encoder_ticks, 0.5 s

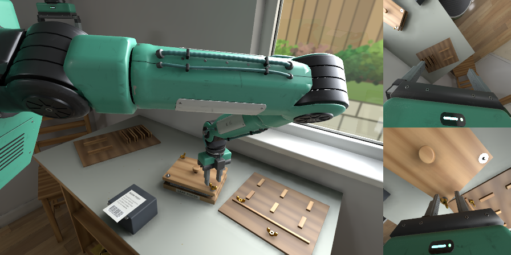R joints 39 87 -78 108 -106 55 1, 378 -537 83, -1 0 -100, 42 -91 0, 39. L joints 113 16 -93 80 111 -97 65, 607 19 540, 0 0 -100, 0 100 0, 110. Torso joints 822. Base. Camera -251 -444 614, 90 -1 -45, -1 -100 1
2490,3037,1166,3275,838,2671,2062,39,3338,2234,991,2959,3317,939,2783,110,822,0,0,2048

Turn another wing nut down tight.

2484,3054,1171,3225,887,2650,1984,39,3339,2235,991,2961,3317,939,2784,110,822,0,0,2048
